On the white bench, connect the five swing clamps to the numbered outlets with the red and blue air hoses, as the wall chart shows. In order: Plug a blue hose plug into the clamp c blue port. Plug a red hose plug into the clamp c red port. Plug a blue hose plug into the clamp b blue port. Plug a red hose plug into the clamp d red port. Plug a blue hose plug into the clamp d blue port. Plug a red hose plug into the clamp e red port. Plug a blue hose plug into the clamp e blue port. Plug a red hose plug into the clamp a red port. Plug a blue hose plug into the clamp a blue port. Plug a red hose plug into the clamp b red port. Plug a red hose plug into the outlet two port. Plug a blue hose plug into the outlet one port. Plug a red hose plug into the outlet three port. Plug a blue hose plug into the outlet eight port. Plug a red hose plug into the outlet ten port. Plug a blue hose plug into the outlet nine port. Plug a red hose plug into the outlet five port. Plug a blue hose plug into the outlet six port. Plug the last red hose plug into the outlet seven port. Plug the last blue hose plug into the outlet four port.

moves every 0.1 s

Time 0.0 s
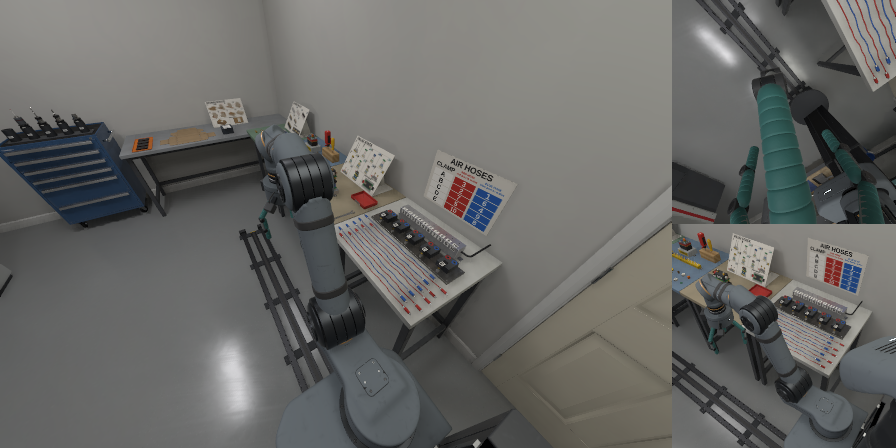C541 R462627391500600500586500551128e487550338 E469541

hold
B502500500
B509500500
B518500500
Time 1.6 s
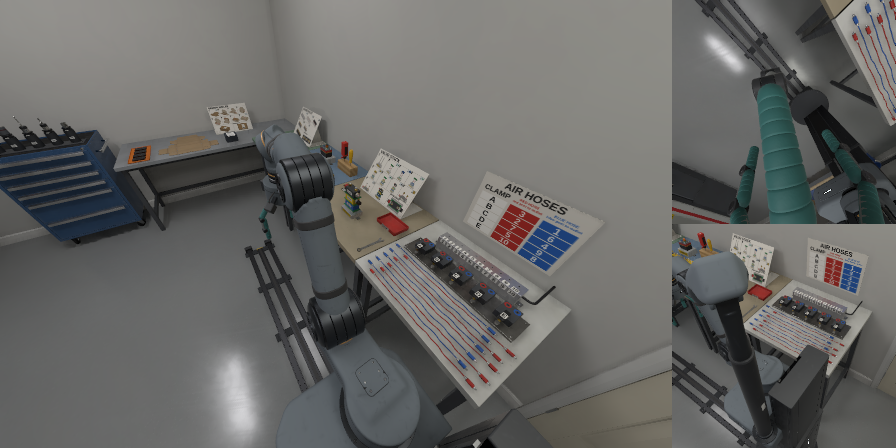C541 R462627391500600500586500551128e489550334 E469541

B565500500
B561500500
B556500500
B550500500
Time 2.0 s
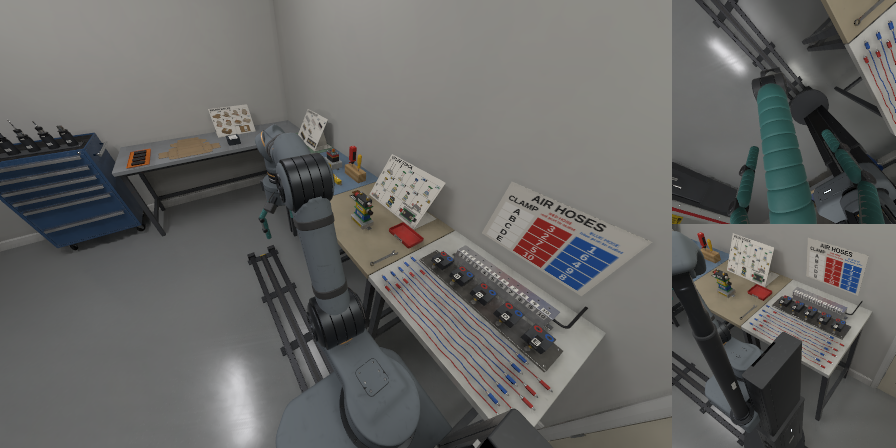C541 R462627391500600500586500551128e489550335 E469541

B544499499
B537499499
B529500500
B520501500
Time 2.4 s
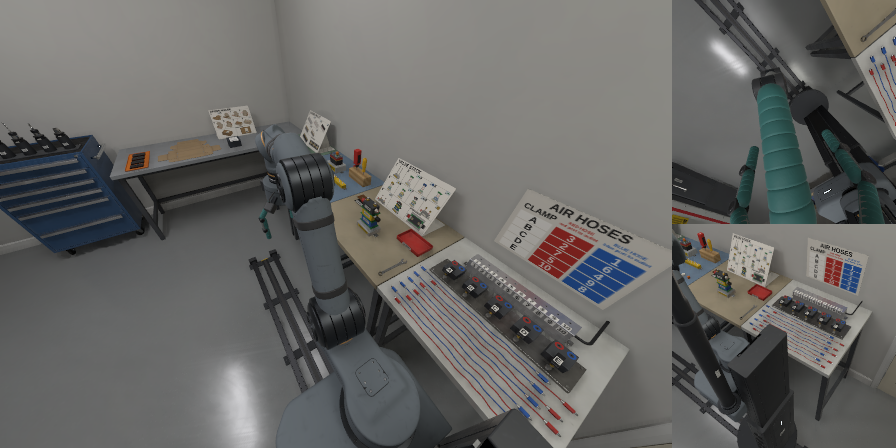C541 R462627391500600500586500551128e488550336 E469541

B511500500
hold
hold
hold
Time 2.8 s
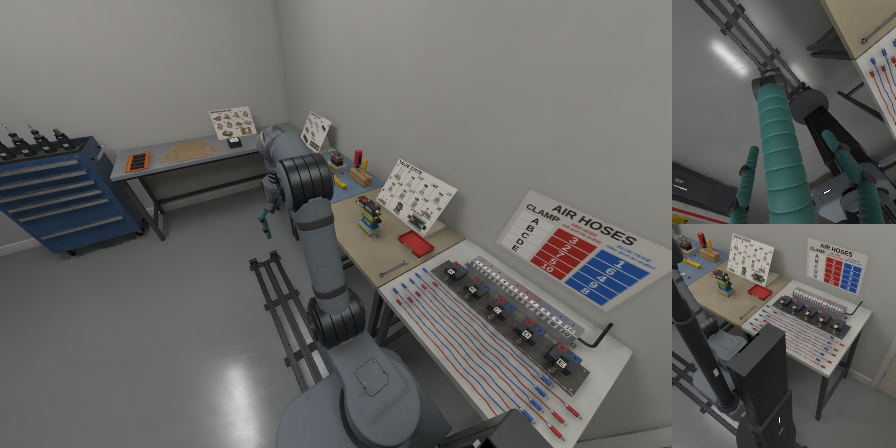C541 R462627391500600500586500551128e486550338 E469541

hold
hold
hold
hold
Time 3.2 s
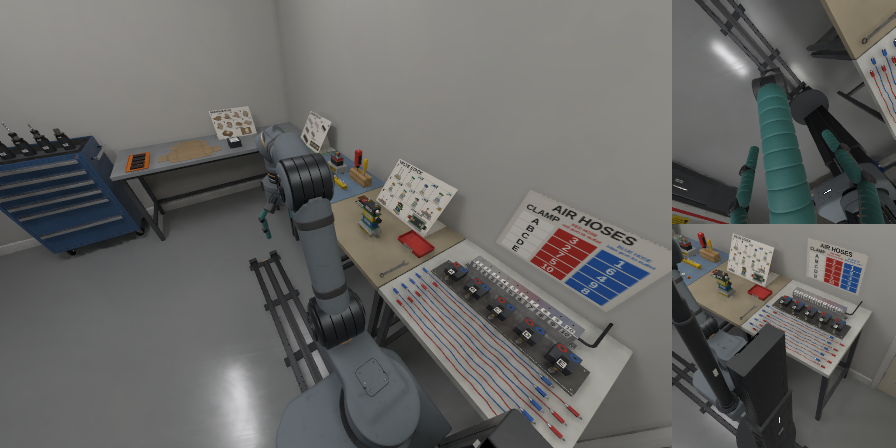C541 R462627391500600500586500551128e487550338 E469541

hold
hold
hold
E495501
E476505
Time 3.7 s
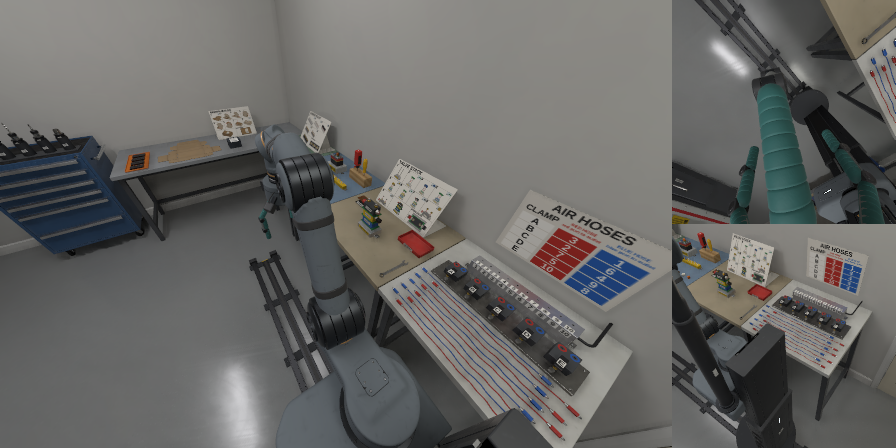C541 R461627391500600500586500551128e487550338 E469541

E446510
E412517
E383522
E365526
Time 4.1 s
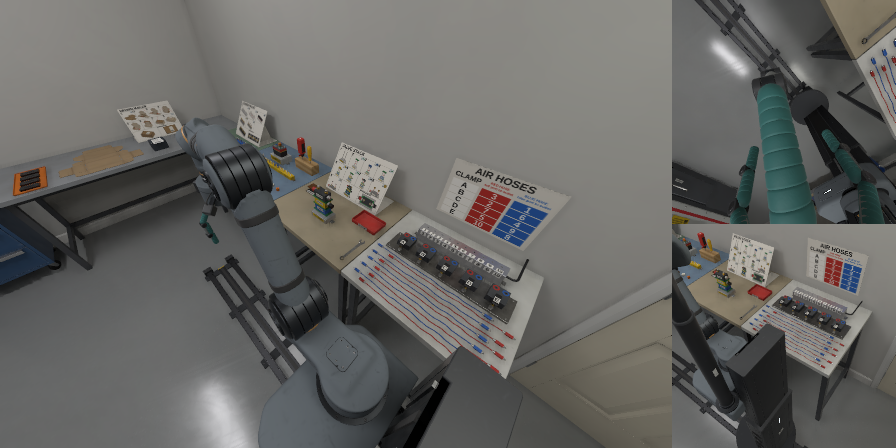C544 R413626372500600500566500575128e454548329 E451544

E361527
E371525
E393520
E427514
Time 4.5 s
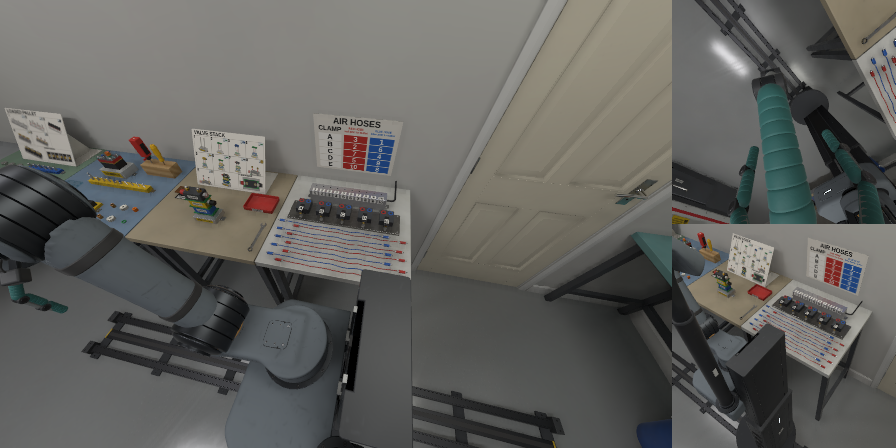C550 R351623303500600500515500599128e408546289 E418550

hold
hold
hold
hold
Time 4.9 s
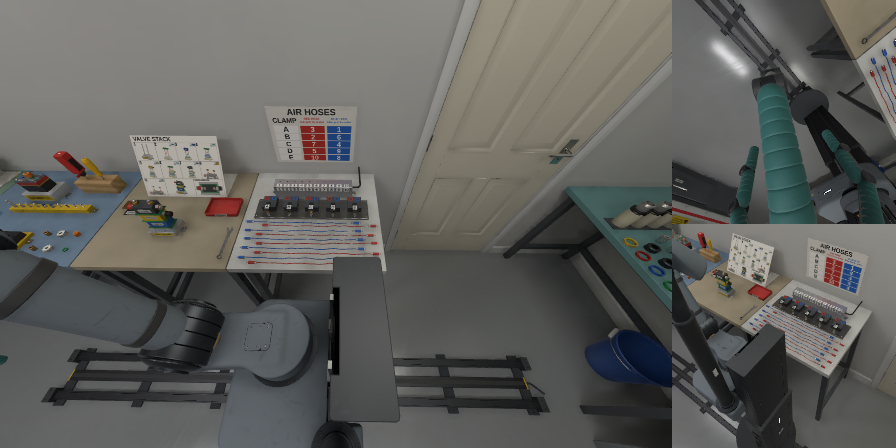C552 R342623282500600500501500600128e401546276 E411552

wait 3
R500501500
R500506500e500506500
R500512500e500513500
R500518500e500519500
